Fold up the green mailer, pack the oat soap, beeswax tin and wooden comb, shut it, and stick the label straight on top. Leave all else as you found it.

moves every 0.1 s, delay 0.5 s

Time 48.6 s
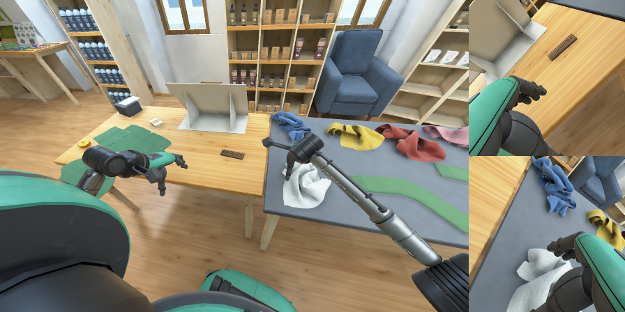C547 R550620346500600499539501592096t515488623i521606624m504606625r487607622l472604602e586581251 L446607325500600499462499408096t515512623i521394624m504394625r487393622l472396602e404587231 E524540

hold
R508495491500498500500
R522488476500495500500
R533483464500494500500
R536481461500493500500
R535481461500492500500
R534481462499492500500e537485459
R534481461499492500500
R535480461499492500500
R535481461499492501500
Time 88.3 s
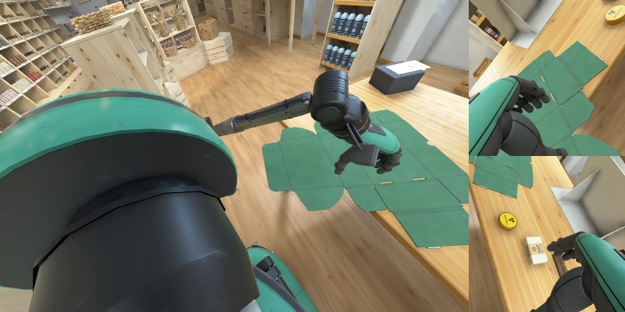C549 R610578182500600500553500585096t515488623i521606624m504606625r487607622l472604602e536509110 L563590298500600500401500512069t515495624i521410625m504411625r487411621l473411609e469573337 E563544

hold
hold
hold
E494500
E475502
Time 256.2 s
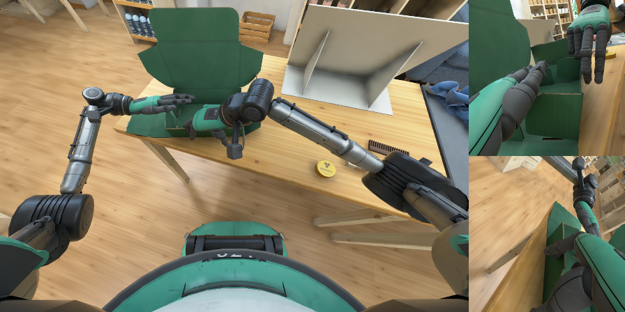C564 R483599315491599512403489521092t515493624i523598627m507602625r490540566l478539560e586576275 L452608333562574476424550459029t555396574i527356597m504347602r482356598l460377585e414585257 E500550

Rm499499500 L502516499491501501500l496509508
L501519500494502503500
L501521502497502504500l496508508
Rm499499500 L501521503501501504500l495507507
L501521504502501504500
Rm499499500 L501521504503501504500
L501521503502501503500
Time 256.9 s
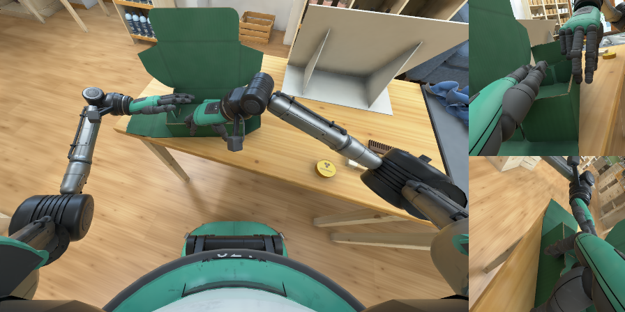C564 R483599318491599512403489521092t515493624i523598627m507601625r490540566l478539560e585575277 L452609334562575477424551460029t555396574i527357597m504347602r482356598l460377585e414585257 E500550

L503519502499501502500
L505518502497501502500
Rm499500500 L506519502496501502500t501500501
L505519501495500502500
L503519500t500501502
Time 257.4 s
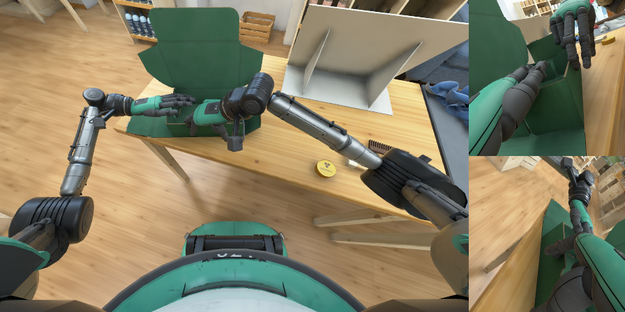C564 R483599318491599512403489521092t515493624i523598627m507601625r490540566l478539560e585575277 L452612336557581490421552469029t555396574i527357597m504347602r482356598l460377585e414586256 E500550

Rm501500500 Lt501501502l497507506
Lt500501502
Lt501502503l497506506
Lt499501503l497505505
Lt498501504l498505505
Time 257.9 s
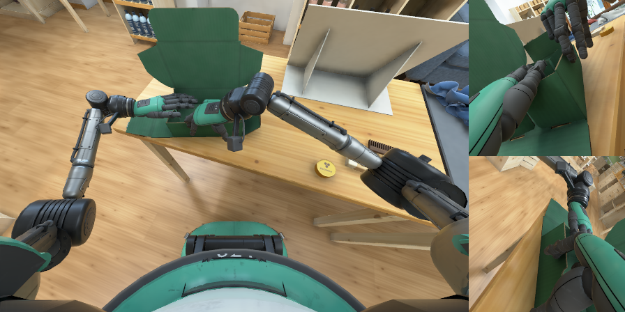C564 R483599318491599512403489521092t515493624i523598627m506601625r490540566l478539560e585575277 L453613338556583498419554475028t556395573i527357597m504347602r482356598l459378586e414586255 E500550

Lt499502503
hold
R501501502 Lt499502503l498504505
R511496494500499500500 Lt492499504
R524490484500498500500t500503500i500504499m500498500 Lt496500504
R538489482501497502500t500504500i500501499m500497500 Lt496500503l498506506
R547491487501497505500t500505500i500499499m500495500 Ll498507507
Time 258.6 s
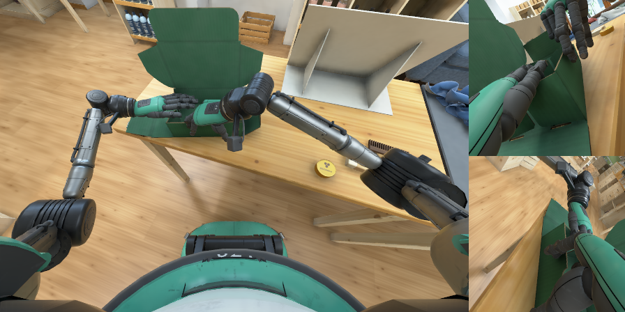C564 R483599318491599512403489521092t515493624i523598627m506601625r490540566l478539560e585575277 L453613338555583498419553475030t558396573i527357597m504347602r482356598l459379586e414586255 E500550

R552495492502497506500t500505500i500493499m500495500 Lt500502502l498508508
R554496494502497507500t500505500i500496499m500495500 Lt502502501
R554497497502496508500t500505500i500497500m500495500
R553499501502495509500t499505500i500495500m500495500 Lt501501500l497508508
R552501507503494512500t499504500m500495500 Lt502501500l497507507
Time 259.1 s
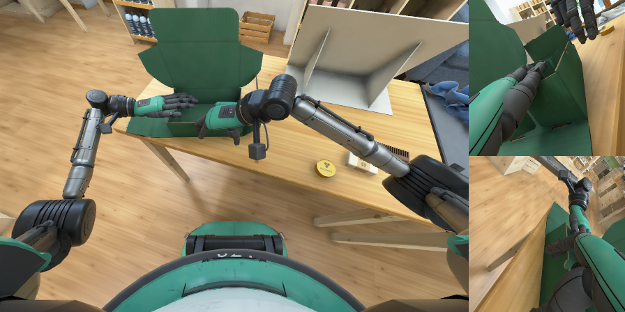C564 R494595312489598514403487518088t515496624i523599626m506599625r490540566l478539560e594573272 L453613338556583499419554475029t554396575i527357597m504347602r482356598l460375583e414586255 E500550

R550503513503493515500t500505500m500495500 Lt503501500l497508508
R548504519503493517500t500504500i500496500m500496500 Lt505502500l497507506
R543505523504493517500t500507500m500496500r500500499l501500499 Ll496508507
R531505531503496517500t500501500i500499500m500499500r499500500l501500500 Lt503501501l496507506
R518505538502499516500t500502500i500499500m500498500r499500500 Lt503501501l496508507
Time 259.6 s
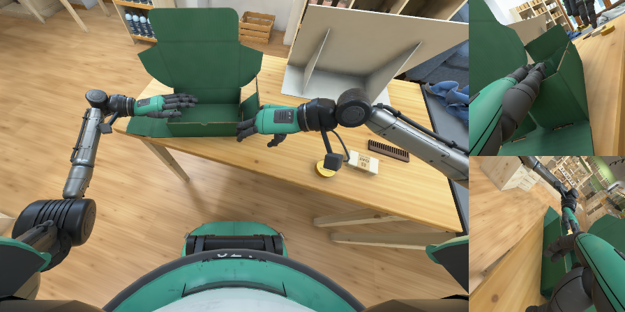C564 R522593309471594517405469509071t515504624i523590626m506590625r490540566l478539560e622557247 L453613338556583499419554475029t552396575i527357597m504347602r482356598l461376585e414586255 E500550

R506505547500501515500t501510499i500494500m500494499r500500499l500500499e476536521 Ll496507505
R499505551500503514500t500502500i500496500m500497500r501500500l500500501e472533529 Ll497508506
R495505553499503514500t500505500m500497500l500500499e468530534 L501520498l497506505
R495505551499503513500t500496500m500501500r500500501l500500501e466525533 Ll497506504
R496503536500502509500t500497500m500501500e476515524 Lt502502503l497504502
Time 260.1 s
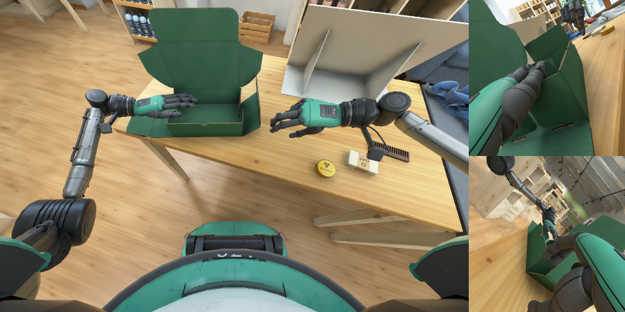C564 R539593319446582519416445498062t515509625i523587625m506586625r490540566l479539559e624556240 L453613338555583499419554475030t556396574i527357597m504347602r482356598l460377585e414586255 E500550

Re490505509 Ll497504502
L500517498t502503504l497502501
Ll497501501
Lt501503504l497504505
L501518499t501503505
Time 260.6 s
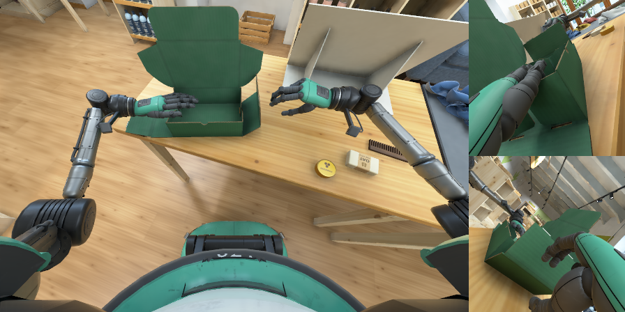C564 R538594342428566521433426501054t515513624i523582626m506582625r490540566l479539559e609573254 L453613338555583497419553474028t555395573i527357597m504347602r482356598l460378585e414586255 E500550

Ll498505507
Lt500503505
Lt500503505l498505506
L500519499
R497502503 Lt500503504l498505505
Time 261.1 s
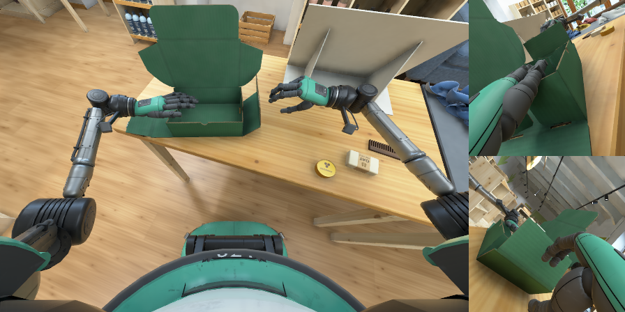C564 R538594344427565522433425501056t515511624i523582625m506583625r490540566l478539560e607574257 L453614338555583496419553474029t556396573i527357597m504347602r482356598l459377583e414586255 E500550

R485504502500501501500 Lt501503504l498505505
R470505502500501502500 Lt500503504
R462505501499500503500 Lt502503504l497504505
R461501501499500503500
R463497501500500502500e489506505
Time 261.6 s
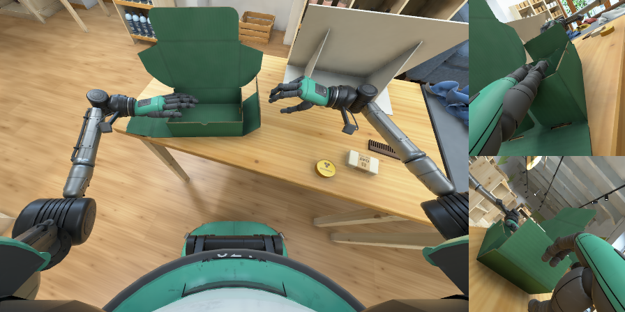C564 R538594344427565522433425501056t515511624i523582625m506583625r490540566l478539560e607574257 L453613338555583497419553474030t557396574i527357597m504347602r482356598l460378585e414586256 E500550

R465495501e492503506 Ll497506507
R468493502i501501500e493501507 Lt502503504
R471495502500500498500t500501500i501500500 Ll497507507
R475497503500500494500i501499500m500499500 Lt501502503l497507507
R479500503499501491500i500499500 L501520498t503503502
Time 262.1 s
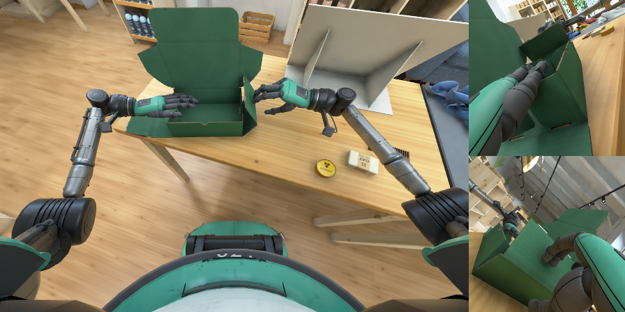C564 R523594343425562522436423502057t515511624i523583625m506583625r490540566l478539560e602578258 L453613338555583497419553474030t556396575i527357597m504347602r482356598l460376584e414586256 E500550

R486501503499501493500 Lt502503503l497506506
Lt502503503
Lt502503503l497506506
Rt500502500 Lt500502502
L500518498t500502502
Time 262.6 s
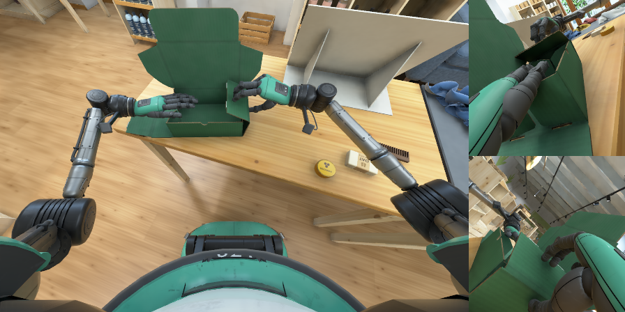C564 R509592343428566522433426501056t515511624i524582625m506582625r490540566l478539560e598579262 L453613338555583498419553474030t557397575i527357597m504347602r482356598l460378586e414586255 E500550

Lt500501502l497506506
R497503502501500496500t500505500i500498500m500498500 Lt504502502
R495504499502501489500t501508500i500496500m500496500r500500498l501500499
R493505498503503484500t501508500l501500498 Lt502502502
R493506497504504481500t501508500i500496500m500497500
R493507497504503481500t501507499i500496499m500497499r500501498l500501498e513476512 Lt501502502
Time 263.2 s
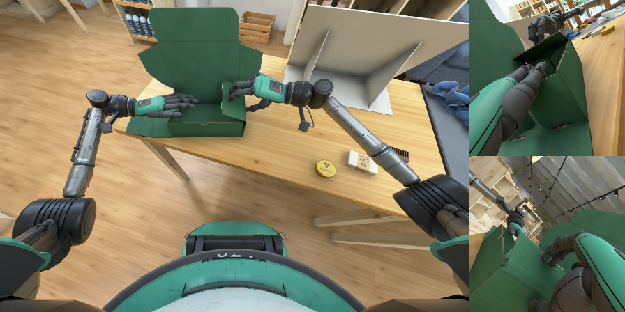C564 R507592343431569522430429502056t515510624i524582625m506582625r490540566l478539560e599577264 L453613338555583497419553474030t554396575i527357597m504347602r482356598l460378585e414586255 E500550

R494507497503502481500t502507499i500495499m500497499 Lt501502502
R494507499501501481500m500497500 Lt502502502
R494507501500500480500t502505500i500496500m500497500 Lt501502502
R494508501499500480500t502505500i500496500
R494509502499500479500t502506500m500498500 Lt501502502
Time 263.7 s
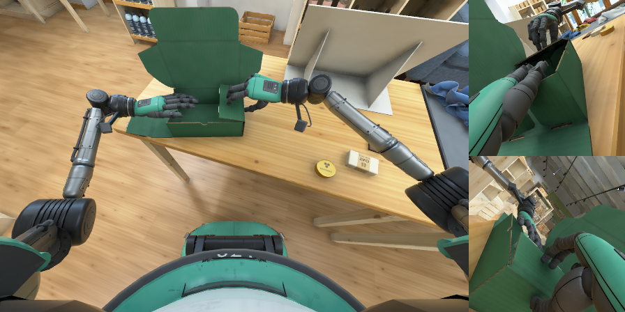C564 R506594341449581529416446502047t514516624i524579626m506578625r490540564l479539558e604569267 L453613338555583498419553474029t555396575i527357597m504347602r482356598l460378585e414586255 E500550

R495510502498500479500t502507499i500497500m500498500 Lt503502502
R496510502498500480500m500498500 Lt505502502
R497510502499500483500t501507499m500498500
R499509502499500487500 Lt502502502
R500508502499500490500t501508499i500497500m500498500 Lt501502502
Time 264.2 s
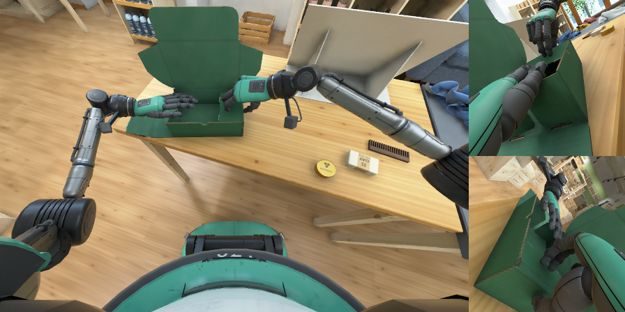C564 R505596341479592532403477502039t514520624i523574625m506573624r490541563l479540557e602560277 L453613338555583498419553474029t553396574i527357597m504347602r482356598l460378585e414586255 E500550

R500508502499500492500t501509499i500496500m500497500r500500499l500500499 Lt500502503
R500507502499500494500t501509499i500495500 Ll498505506
R500505502499500496500t501510498i500494499m500496499 Lt501502503
Rt501511498i500494499m500495499r500500499
Rt501512498i500493499m500495499l501500499
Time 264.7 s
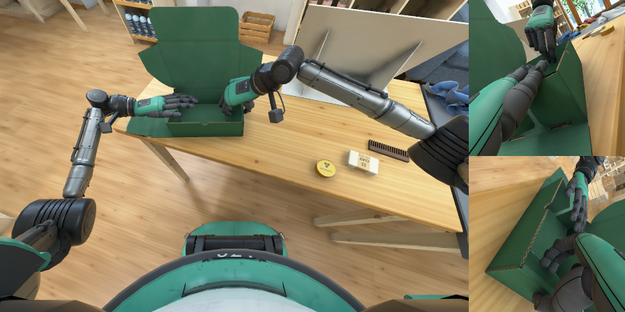C564 R505599341504595531400503502035t514522624i523573625m506571625r490541563l479540557e596557283 L453613338555583498419553474029t557396574i527357597m504347602r482356598l460378585e414586255 E500550

Rt501513497m500495499
Rt502514497i499493499m500495499r500501499 Lt501501501l498509509
Rt502516496i499493499m500494499r500501498l500500499
Rt502517495i499493498m500494498l500500498
Rt502518495i499493498m500494498r500501498 Ll498506506
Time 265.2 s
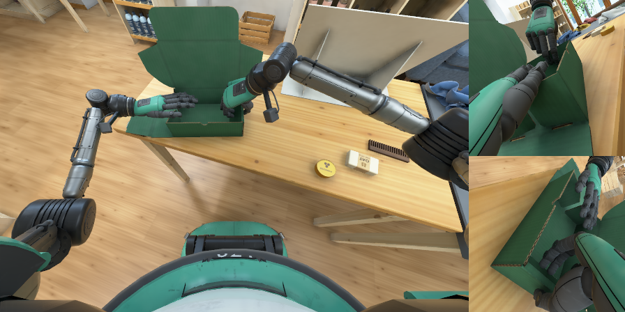C564 R506600341512594531401512503027t514526623i524569625m506568624r490541562l478540556e594556285 L453613338555583498419553475030t556397575i527357597m504347602r482356598l460375583e414586255 E500550

Rt502516496i500495499m500496499r500501497l500501498 Ll498506506
Rt501510498i500499500m499500500l500501498 Lt500501502
Rt501507499i500501501m500502501r499501497 Ll498506506
Rt501504500i500502501m500503501l500501499
Rt500503500i500502501m500503501r499500500 L501519499t501502502
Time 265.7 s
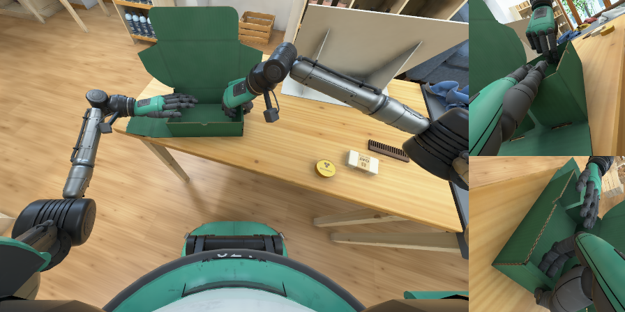C564 R506600341513594531401513503018t514529623i523563624m506562624r490541560l479540554e594556285 L453613338555583498419553474029t556396574i527357597m504347602r482356598l460378586e414586255 E500550

Rt500502499i501502500r500499502l500500501
Rt500502499r500499503l501499502 Lt500502503
R498504503m500501500r500499503l501498503
Rt501502500r500499503l501499503 Lt500502503l498505506
Rt501503499r500499503l500499503 L500519498
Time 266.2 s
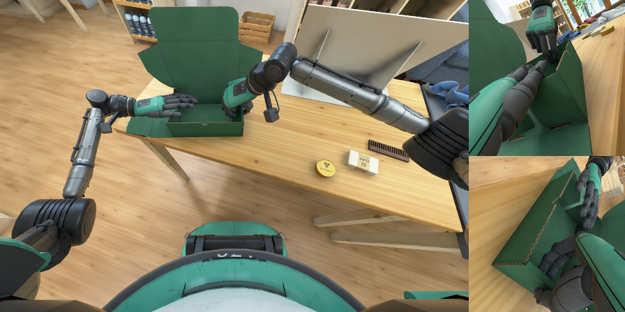C564 R506600341513594531401512503020t514528624i523564625m506563624r490543557l478541552e594556285 L453613338555583498419553474029t556396574i527357597m504347602r482356598l460378586e414586255 E500550

Rt501507499m500499500l500500501 L500518498l499506506
Rt501508499i500499500r500500499 L500517498t502502502l499506506
Rt501509499i499498500m500498500r500501498l501501498 L501515498
Rr500500497 L501512498l498505506
Rt501506499m500499500r500501498l501501498 L501511498l497506507
